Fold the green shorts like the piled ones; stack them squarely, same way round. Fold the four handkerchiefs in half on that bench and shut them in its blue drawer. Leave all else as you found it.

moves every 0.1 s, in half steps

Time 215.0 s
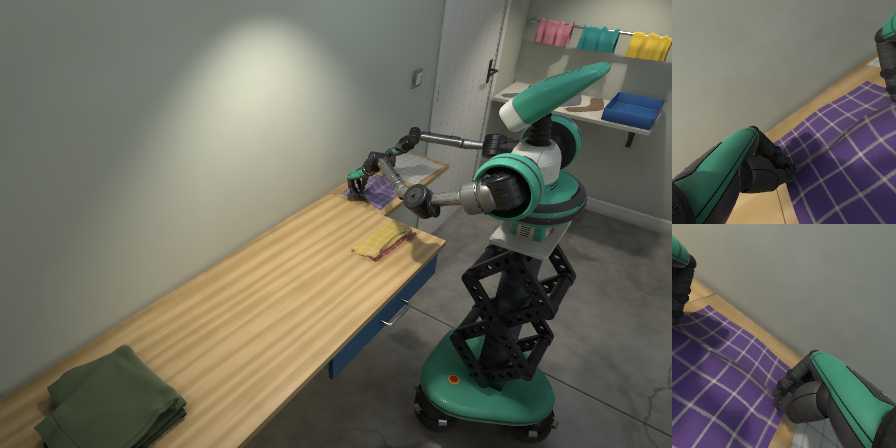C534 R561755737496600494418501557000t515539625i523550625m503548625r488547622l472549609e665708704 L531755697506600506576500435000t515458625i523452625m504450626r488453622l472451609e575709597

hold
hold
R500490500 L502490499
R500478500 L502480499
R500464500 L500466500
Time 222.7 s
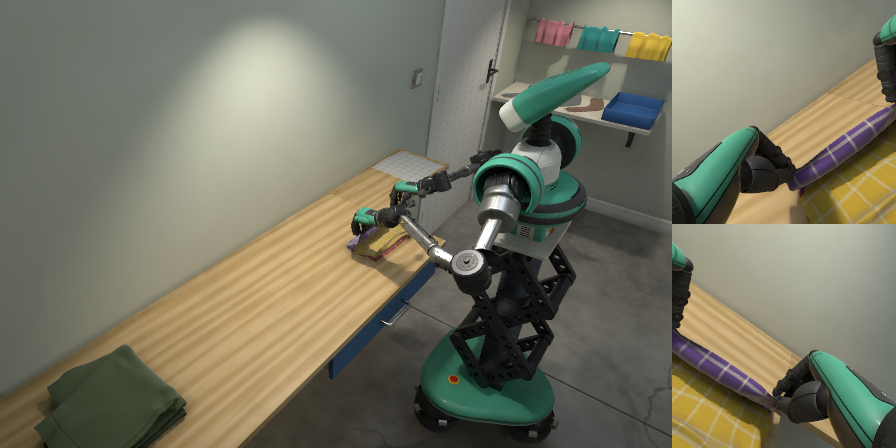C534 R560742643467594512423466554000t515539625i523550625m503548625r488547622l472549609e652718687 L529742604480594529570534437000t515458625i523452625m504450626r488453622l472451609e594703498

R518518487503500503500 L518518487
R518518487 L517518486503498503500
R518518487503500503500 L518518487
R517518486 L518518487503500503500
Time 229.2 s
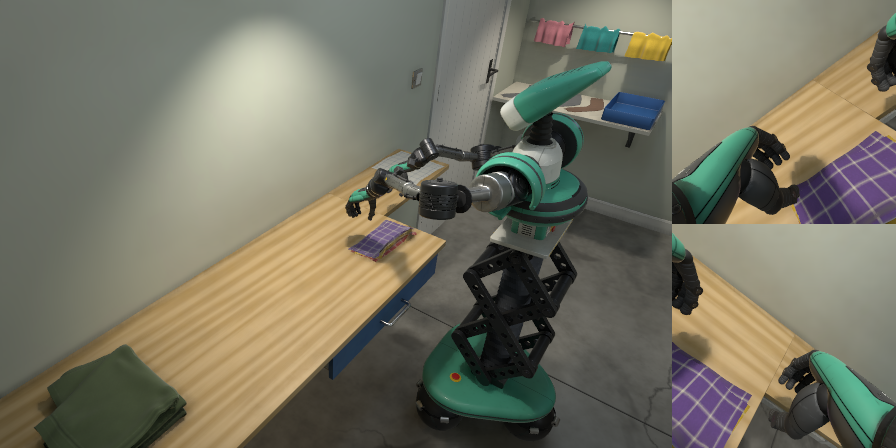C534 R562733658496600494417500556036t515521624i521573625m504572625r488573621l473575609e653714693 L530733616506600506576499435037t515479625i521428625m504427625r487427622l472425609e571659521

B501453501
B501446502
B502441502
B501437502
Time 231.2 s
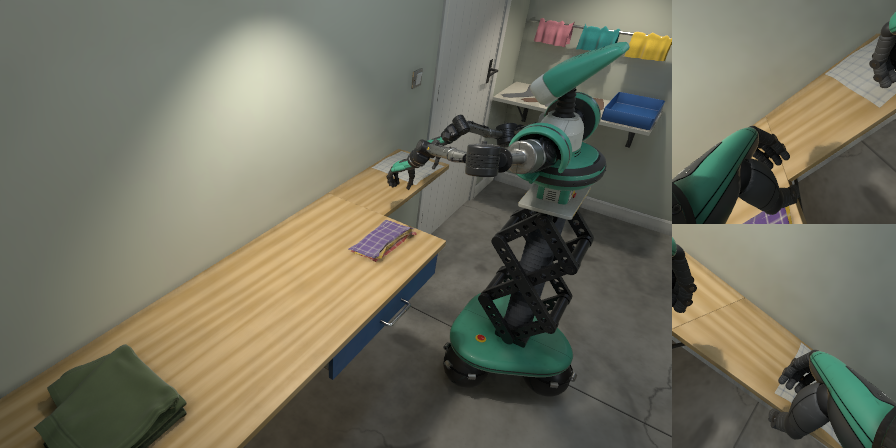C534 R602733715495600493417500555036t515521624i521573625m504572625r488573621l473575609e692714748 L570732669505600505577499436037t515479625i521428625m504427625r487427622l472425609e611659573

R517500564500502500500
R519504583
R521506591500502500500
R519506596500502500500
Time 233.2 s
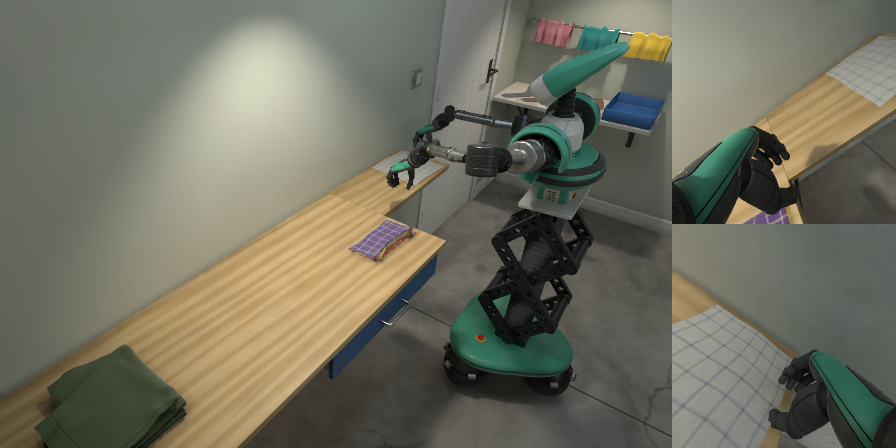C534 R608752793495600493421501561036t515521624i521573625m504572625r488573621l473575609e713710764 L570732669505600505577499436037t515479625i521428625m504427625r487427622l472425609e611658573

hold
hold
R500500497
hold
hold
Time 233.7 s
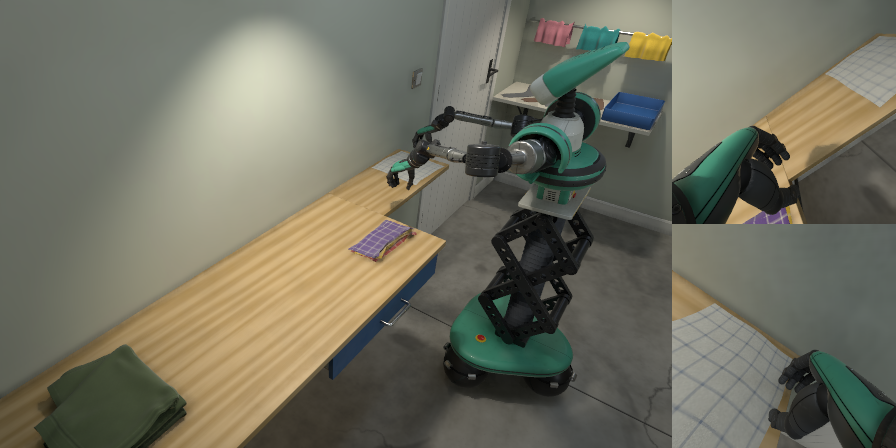C534 R608752794495600493421500561036t515521624i521573625m504572625r488573621l473575609e713711764 L570732669505600506577499436037t515479625i521428625m504427625r487427622l472425609e611658573

L499500498
L494498492500498500500
L488496482500494503500
L477494469498490504500
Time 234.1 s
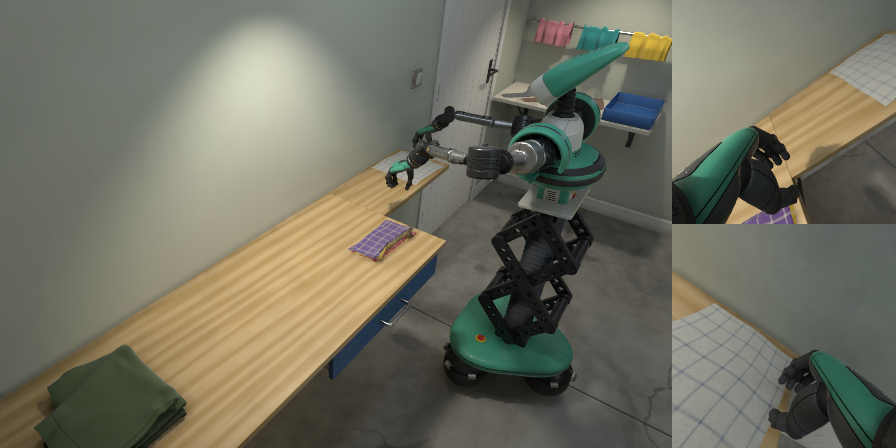C534 R608752794495600493421500561036t515521624i521573625m504572625r488573621l473575609e713711764 L568732668505600506578500438037t515479625i521428625m504427625r487427622l472425609e612659572

L470494457498486504500
L464494447498482504500e520522471
L464498441500480503500e523532468
L466500440500478503500e526546466
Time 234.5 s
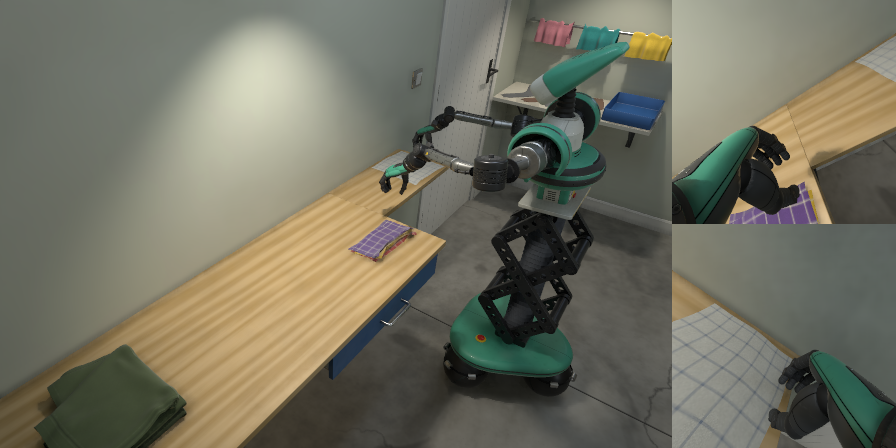C534 R608752794495600493421500561036t515521624i521573625m504572625r488573621l473575609e713711764 L561731656501600506586502449037t515479625i521428625m504427625r487427622l472425609e616665566

L470508442500478500500
L476516449500478497500e525568474
Re501494504 L484524462502480496500e518580485
L492526481502484493500e513590500
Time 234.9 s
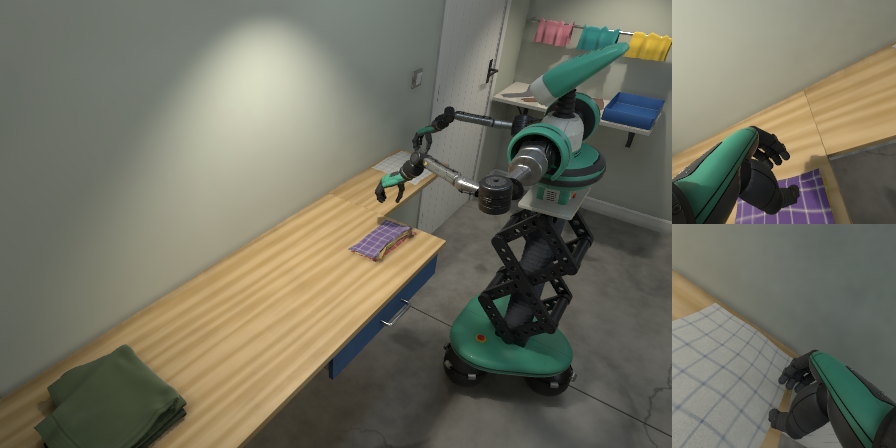C534 R608752793495600493421500561036t515521624i521573625m504572625r488573621l473575609e713710764 L556735647503600507593500463037t515479625i521428625m504427625r487427622l472425609e621680560

L496522508505488493500e506592513
L505526527505492491500e499594530
L508520553508498491500e491592546
L514510577506504492500e483584564
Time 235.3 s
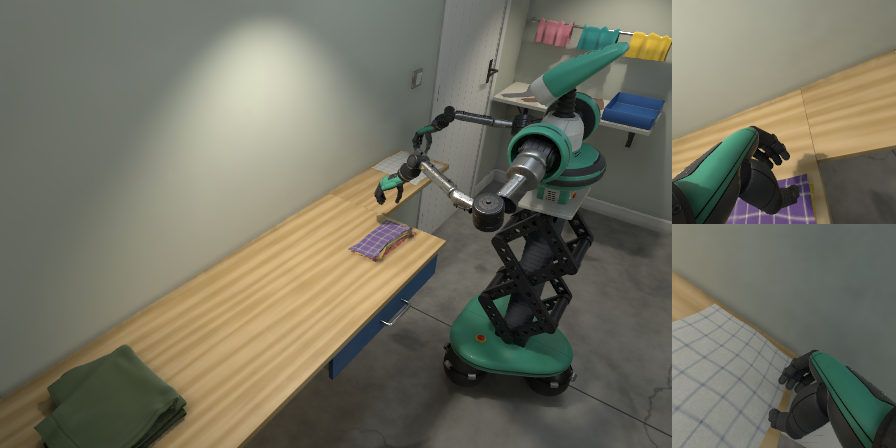C534 R608752794495600493421500561036t515521624i521573625m504572625r488573621l473575609e713710764 L557739654509599512594496466037t515479625i521428625m504427625r487427622l472425609e621699566

L521502594505508493500e476576577
L528488609503514495500e471562587
L535478617503518497500e468548596
L540466620501520502500
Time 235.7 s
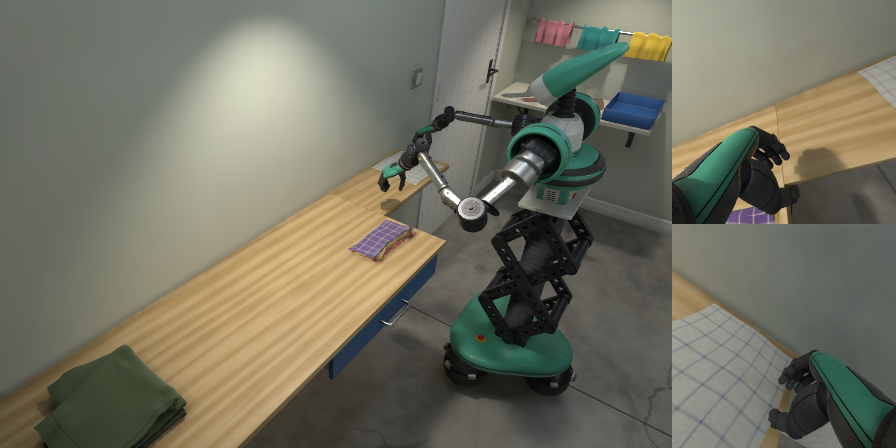C534 R608752794495600493421500561036t515521624i521573625m504572625r488573621l473575609e713710764 L562737674513598513590493458037t515479625i521428625m504427625r487427622l472425609e615712584

L545458616500520503500
L545450608499520506500
L545448598498520507500
L545448585496518508500
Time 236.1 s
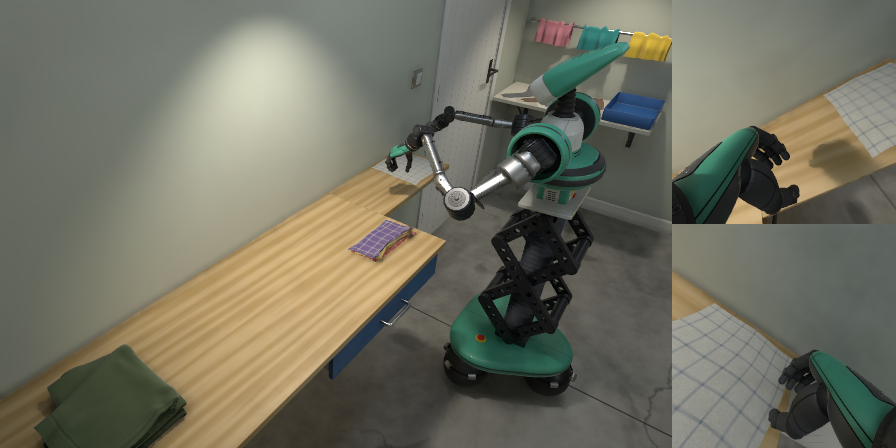C534 R608752794495600493421500561036t515521624i521573625m504572625r488573621l473575609e713710764 L573726699511599509583496444037t515479625i521428625m504427625r487427622l472425609e609714604

L542452572498516510500
L533460556498514510500
L526468541498510507500
L519478526498506504500
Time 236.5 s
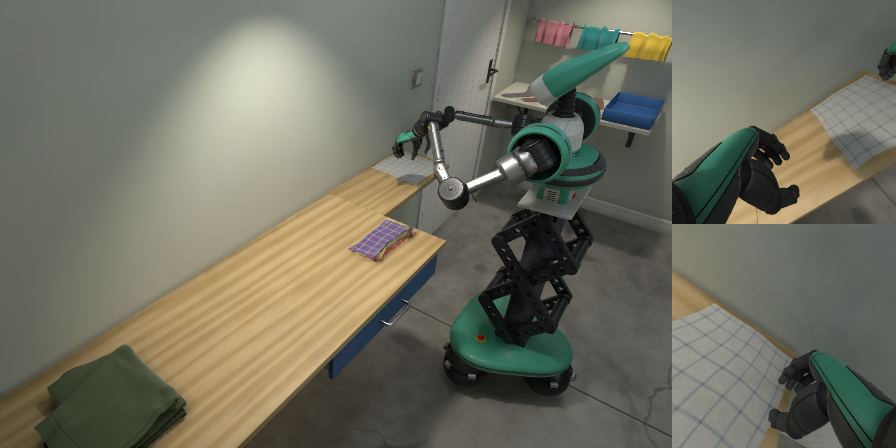C534 R608752794495600493421500561036t515521624i521573625m504572625r488573621l473575609e713710764 L579719710506600506578499437037t515479625i521428625m504427625r487427622l472425609e606712616

L510488512500504503500
hold
hold
hold
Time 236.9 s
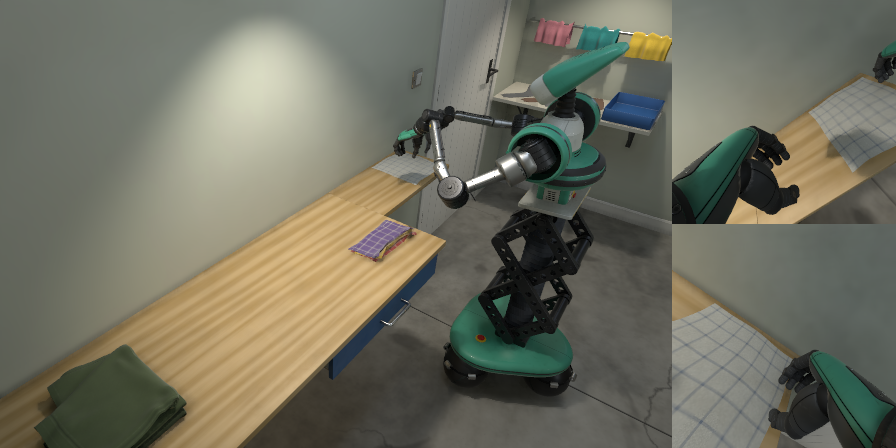C534 R608752794495600493421500561036t515521624i521573625m504572625r488573621l473575609e713710764 L580718711505600506577500436037t515479625i521428625m504427625r487427622l472425609e606711618

hold
L502504512
L500512526
L499520543500502500500
L498528554500504500500
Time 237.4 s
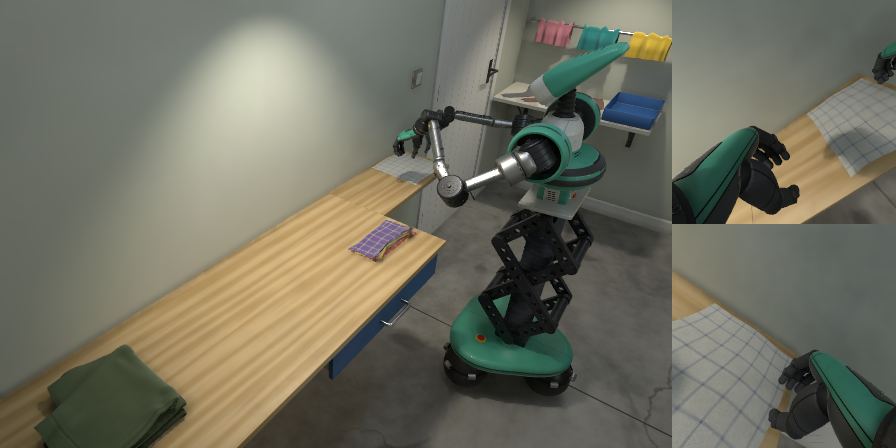C534 R608752794495600493421500561036t515521624i521573625m504572625r488573621l473575609e713710764 L579720715505600506576500436037t515479625i521428625m504427625r487427622l472425609e607712621

L500536565
L498542572500504500500
L495546572
L493550570503504500500
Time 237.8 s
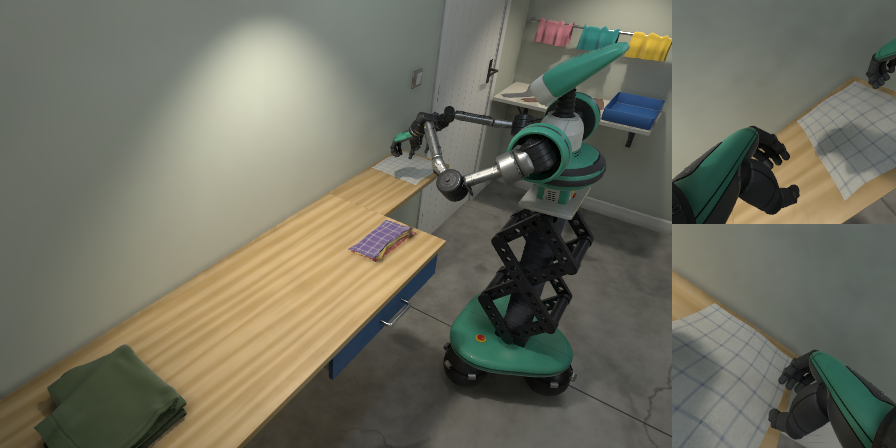C534 R608752794495600493421500561036t515521624i521573625m504572625r488573621l473575609e713710764 L579728730506600505574499433037t515479625i521428625m504427625r487427622l472425609e609712632

L492552566503504500500
L491554565501504502500
L489556561
L489558559501502502500
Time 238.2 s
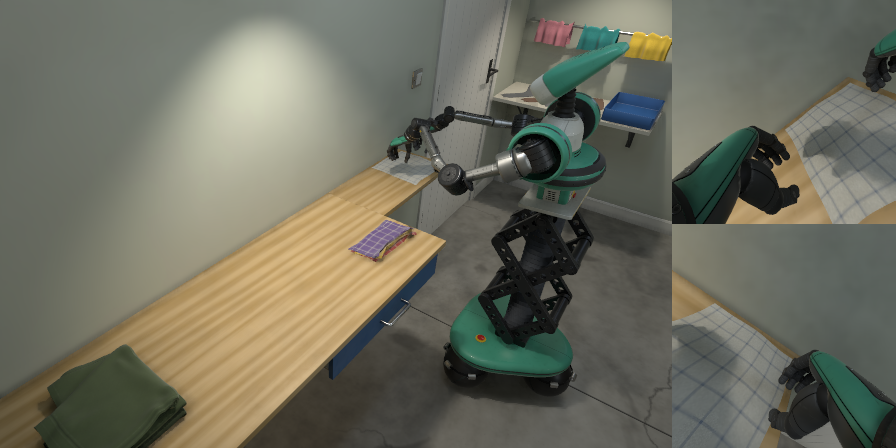C534 R608752794495600493421500561036t515521624i521573625m504572625r488573621l473575609e713710764 L577740743506600505573499431037t515479625i521428625m504427625r487427622l472425609e613712643

L487554550
L488550541
L489540530
L492528522
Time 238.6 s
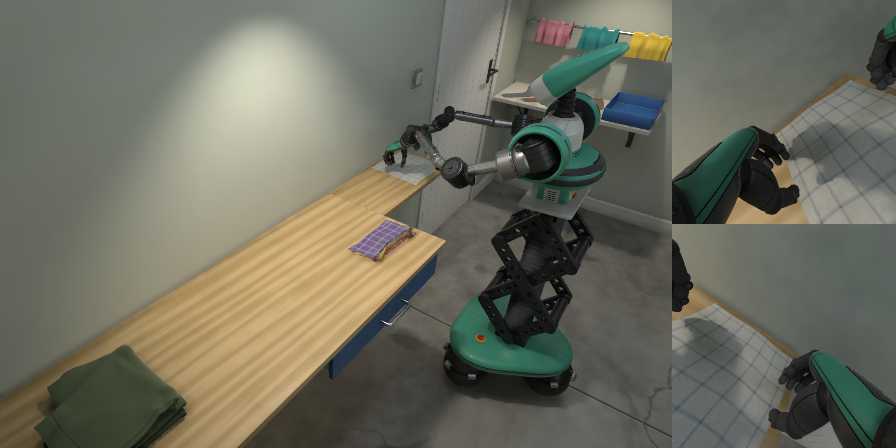C534 R608752794495600493421500561036t515521624i521573625m504572625r488573621l473575609e713710764 L575750752506600505572499431037t515479625i521428625m504427625r487427622l472425609e617710652

hold
L500504503
hold
hold
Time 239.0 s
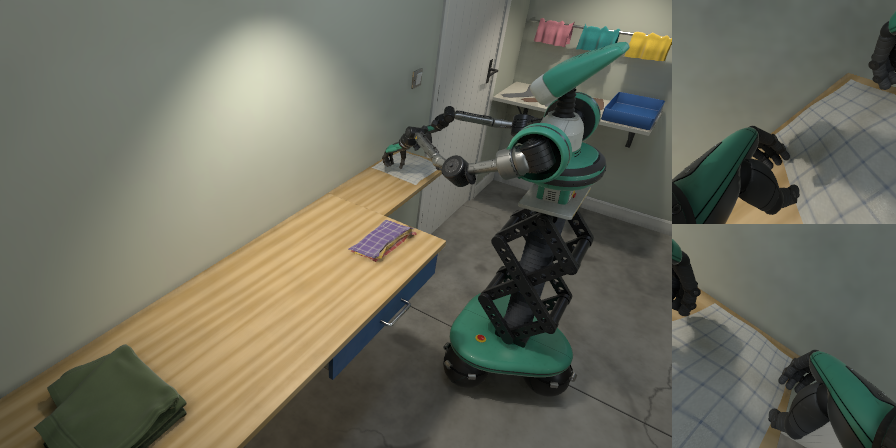C534 R608752794495600493421500561036t515521624i521573625m504572625r488573621l473575609e713710764 L574752754506600506572499431037t515479625i521428625m504427625r487427622l472425609e618709654

R500504500 L499504498
R499508498 L500508500
R500514497 L500514500
R499518496 L500516500
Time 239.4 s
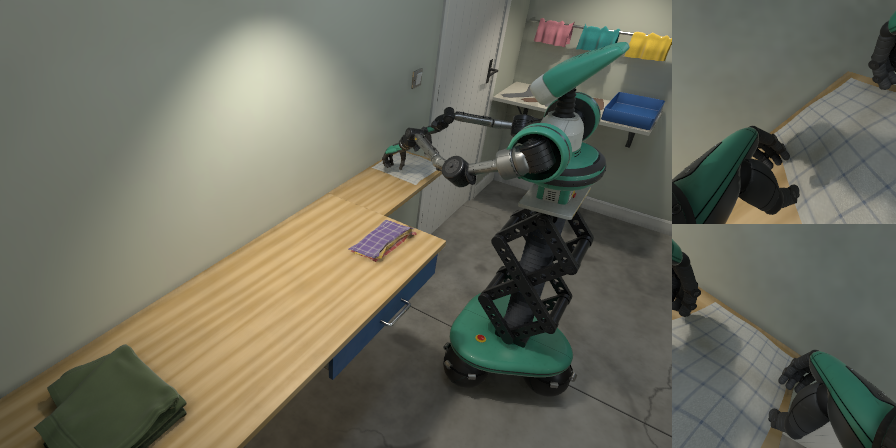C534 R608754793495600493421500561036t515521624i521573625m504572625r488573621l473575609e713710764 L574754754506600506572500431037t515479625i521428625m504427625r487427622l472425609e618710654

R501522494500502500500 L499522498501502502500
R499524493 L499524498
R498524494502502499500 L499524498500502500500
R498522494 L499522498
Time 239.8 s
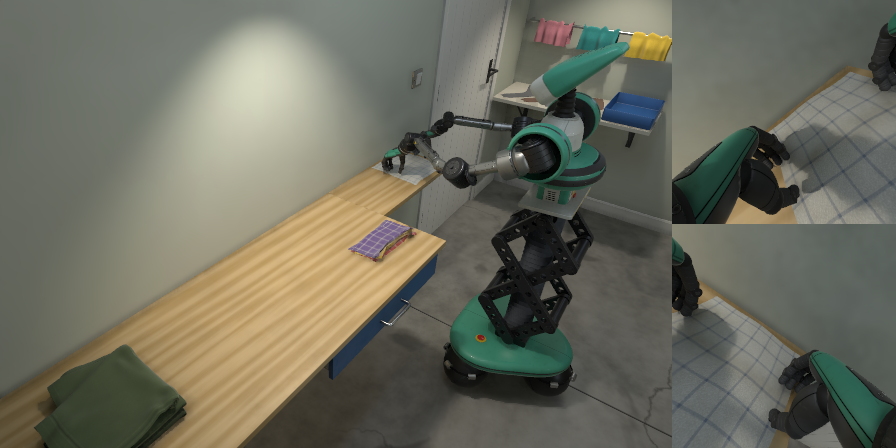C534 R608759792495600494422500562036t515521624i521573625m504572625r488573621l473575609e713712763 L574758753506600506572500430037t515479625i521428625m504427625r487427622l472425609e619711654

R499516496 L500516500
R500510497 L500512500
R500504500
hold
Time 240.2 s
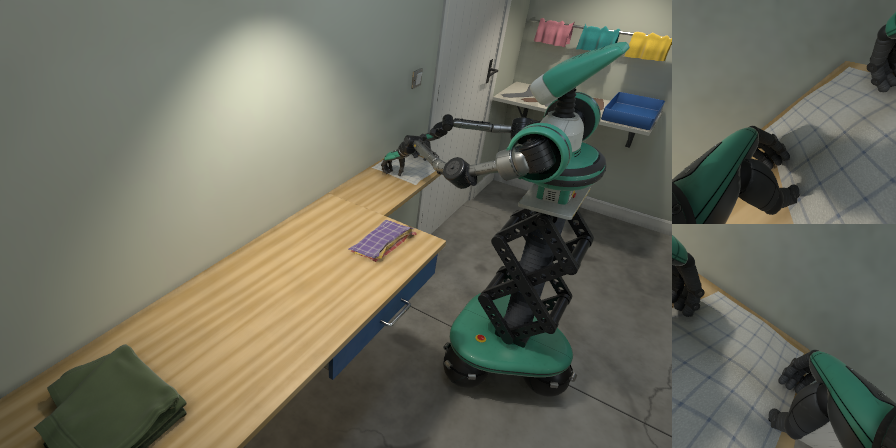C534 R608762792495600494422500562036t515521624i521573625m504572625r488573621l473575609e713713762 L573761754506600506571500430036t515479625i521428625m504427625r487427622l472425609e619712654

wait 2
R500500500
R500502500 L500502500
R500504500 L500504500
R500506500 L500506500m500500501
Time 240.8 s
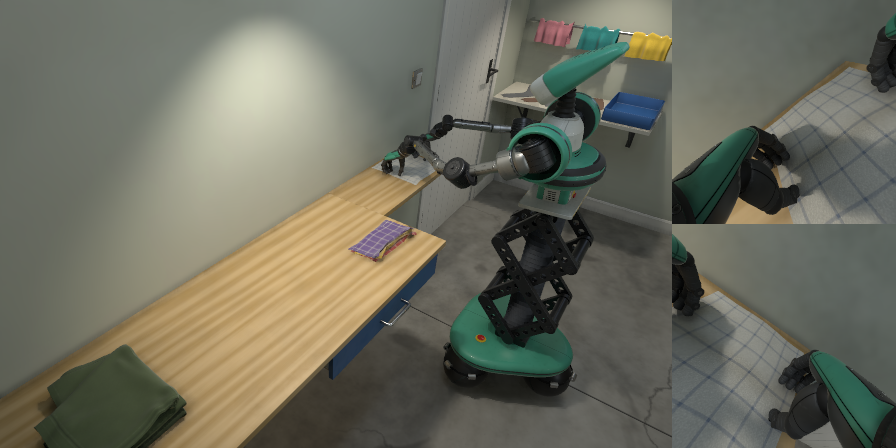C534 R608762792495600494422500562036t515521624i521573625m504572625r488573621l473575609e712713762 L573761754506600506571500430036t515479625i521428625m504428625r487427622l472425609e620712654

R502508499
L502508499
R500508500
hold
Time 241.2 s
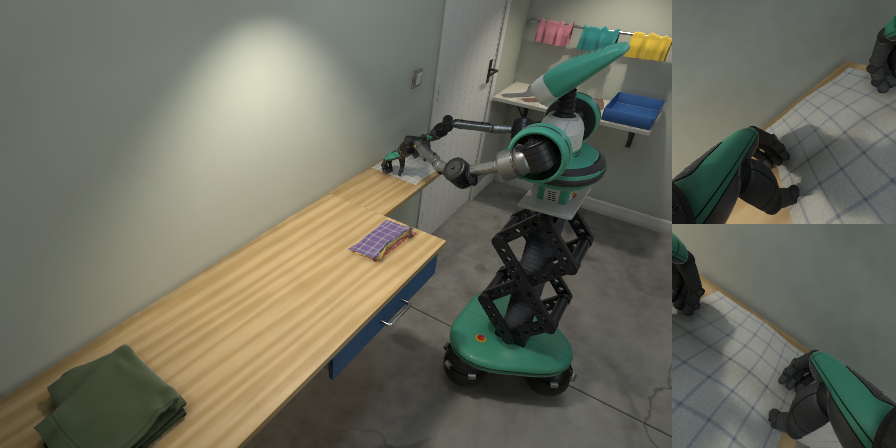C534 R608762792495600495422499562036t515521624i521573625m504572624r488573621l473575609e713713762 L573761754505600506571501430036t515479625i521428625m504428625r487427622l472425609e620712654

Rm500501501 L500508500
hold
Lm500499501
Rt500505500i500495500m500497501r500495500l500496500 Lt500494500i500505500m500505501r500505500l501506500
Lm500505500
Rm500496501l500496500 Lt500494500i500505500m500505500r500505500l500505500
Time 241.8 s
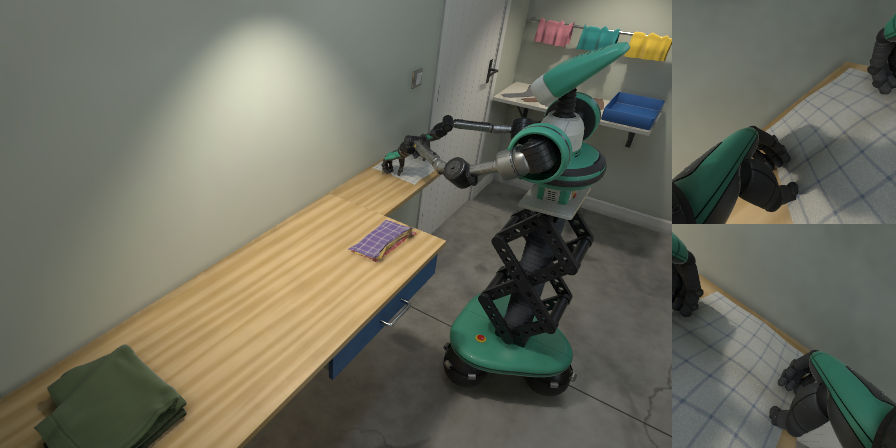C534 R607762792495600495422499562029t515525624i521568625m504569625r488569621l473571609e712713762 L573761754505600506571501430028t515475625i521432625m504432625r488431622l473430609e620712654

Rt500504500i500495500m500496501r500496500l500495500 Lt500495500i500505500m500505500r500505500l500505500
Rt500504500m500496500r500496500 Lt500495500i500505500m500504500r500505500l500505500
R502508499t500504500i500495500m500496500r500496500l500495500 Lt500495500i500505500m500504500r500505500l500505500
Rt500504500i501495500m500496501r500496500l500495500 L499506498t500495500i500505500m500504500r500505500l500505500
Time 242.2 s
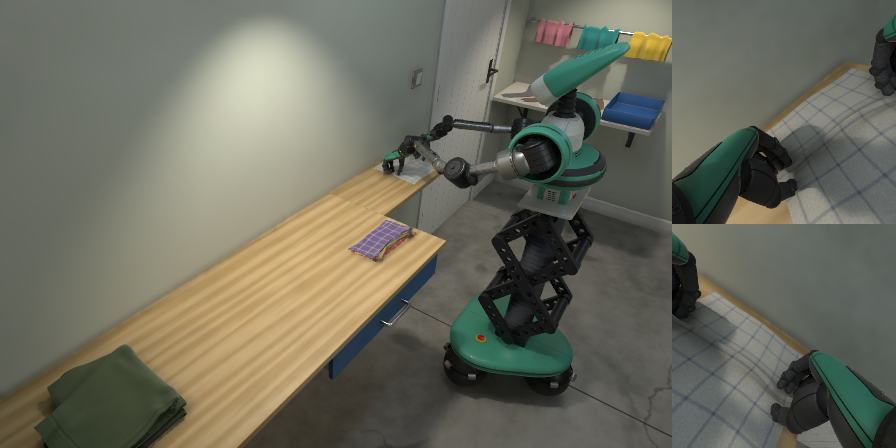C534 R608762792495600495422499562021t515528624i520564625m504565625r488565621l473567609e712713762 L574761754506600506571500430019t515471625i521437625m504436625r488436622l472436609e620711654

Rt500504500i501495500r500496500l500495500 Lt500494500i500505500m500504501r500505500l500505500
R500508500t500504500i500495500m500496501r500496500l500495500 L499508498500500500500t500494500i500506500m500504501r500505500l500505500
Rt500505500i500495500m500496501r500496500l500495500 Lt500493499i500506500m500505500r500505500l500505500
Rt500505500i500494500m500496501r500496500l500495500 Lt500493499i500506500m500505500r500505500l500505500
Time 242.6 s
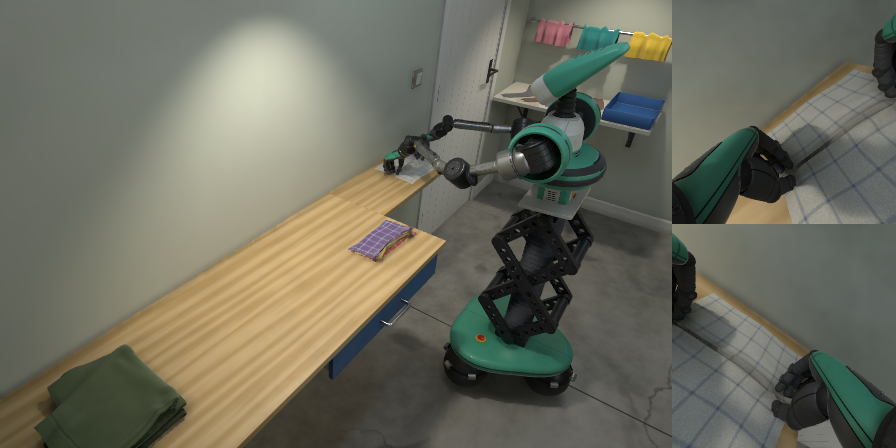C534 R607762792495600494422499562009t516533625i521557626m504558625r488559621l473559609e712713762 L574761754505600506571501430006t515464625i521444626m504443625r487443622l472443609e620712654

Rt499505500i500494500m500496501r500496500l500495500 Lt500493500i500506500m500505500r500505500l500505500
Rt499505500i500494500m500496501r500495500l500494500 Lt500495500i500506499m500504500r500505500l500505500
Rt500505500i500494499m500496500r500495500l500494500 Lt500493499i500507498m500505500r500505500l500505500
Rt500506499i500493498m500496500r500495500l500494500 L499508498t500496499i500507498m500506500r500505500l501505500
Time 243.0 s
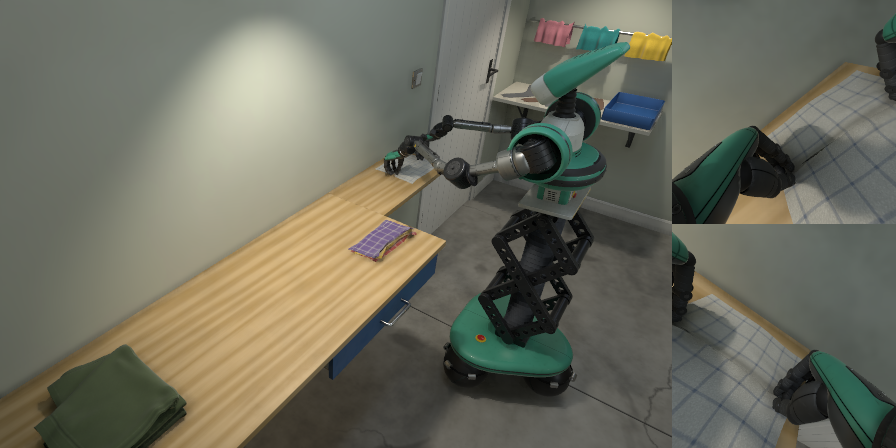C534 R607762792495600494422499562000t515537625i522552626m504553625r488553622l472552610e712713762 L574761754505600507571501430001t515463626i522448626m504446626r487450622l472449609e620712654

Rt500507499m500496500r500495500 Li499502499m500504499r500504500
R501508502t500503499m500496500r500495500 Lt500489497i499505498m500502498
Ri499498499m500495500r500496500 Lt501483494i499508497m500503497
Rt500507498i499497499m500500499 Lt501479492i499511496m500505497
